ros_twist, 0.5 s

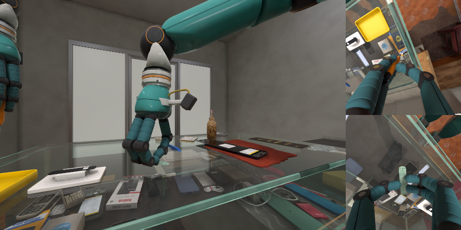R 416 -86 19, -3 5 -100, -67 74 6, 8, tips 0 -13 129, 12 12 130, -12 12 131. L 576 232 142, -6 -5 -100, 50 86 -7, 0, tips 0 -7 137, 12 -22 156, -12 -15 155. Base. Head -22 0. Camera 192 -34 112, 92 -38 0, -38 -92 0

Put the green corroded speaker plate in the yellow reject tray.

right_twist: {linear: {x: 0.023, y: 0.226, z: 0.016}, angular: {x: 0.01, y: 0.02, z: -0.89}}
right_gripper: {position: 0.000}
right_thumb: {thumb_x: 0.000, thumb_y: 0.000, thumb_z: 0.000}
right_index: {index_x: 0.000, index_y: 0.000, index_z: 0.000}
right_middle: {middle_x: 0.000, middle_y: 0.000, middle_z: 0.000}
left_twist: {linear: {x: 0.000, y: 0.000, z: 0.000}, angular: {x: 0.00, y: 0.00, z: 0.00}}
left_gripper: {position: 0.000}
left_thumb: {thumb_x: 0.000, thumb_y: 0.000, thumb_z: 0.000}
left_index: {index_x: 0.000, index_y: 0.000, index_z: 0.000}
left_middle: {middle_x: 0.000, middle_y: 0.000, middle_z: 0.000}
cmd_vel: {linear: {x: 0.000, y: 0.000}, angular: {z: 0.000}}
head: {pan: 0.00, tilt: 0.00}
